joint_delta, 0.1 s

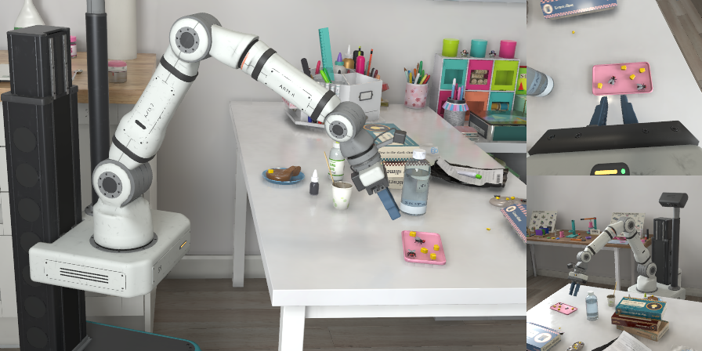R joints 5 23 96 16 31 -27, 709 -26 75, 52 10 -85, 18 -98 0, 23. Torso joints 225. Base. Camera 827 -1571 662, -24 91 -32, 96 27 4

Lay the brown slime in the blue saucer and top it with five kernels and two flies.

R502569405492514517500 B500500500
